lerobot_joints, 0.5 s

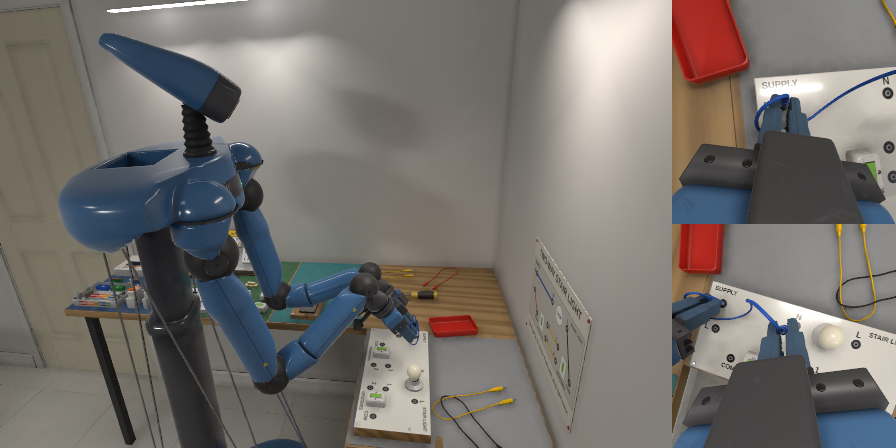R joints -24 9 119 -6 -93 8, 538 -41 150, 56 13 -82, 23 -97 0, 10. L joints -6 5 106 14 -74 -22, 581 111 65, 56 -29 -77, -47 -88 -1, 10. Torso joints 675. Base. Camera 332 -1032 888, 2 93 -36, 100 -4 -6
{"right_j1.pos": -23.6, "right_j2.pos": 8.5, "right_j3.pos": 119.4, "right_j4.pos": -5.9, "right_j5.pos": -93.2, "right_j6.pos": 7.9, "right_grip.pos": 11, "left_j1.pos": -5.9, "left_j2.pos": 4.8, "left_j3.pos": 105.7, "left_j4.pos": 14.1, "left_j5.pos": -73.6, "left_j6.pos": -21.7, "left_grip.pos": 11, "t1.pos": 675.5, "forward.pos": 0.0, "left.pos": 0.0, "turn_left.pos": 0.0}

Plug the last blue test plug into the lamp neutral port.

{"right_j1.pos": -23.6, "right_j2.pos": 8.6, "right_j3.pos": 119.4, "right_j4.pos": -5.9, "right_j5.pos": -93.2, "right_j6.pos": 7.9, "right_grip.pos": 0, "left_j1.pos": -6.1, "left_j2.pos": 4.7, "left_j3.pos": 104.6, "left_j4.pos": 13.9, "left_j5.pos": -72.9, "left_j6.pos": -21.8, "left_grip.pos": 0, "t1.pos": 675.4, "forward.pos": -0.1, "left.pos": 0.1, "turn_left.pos": 0.0}
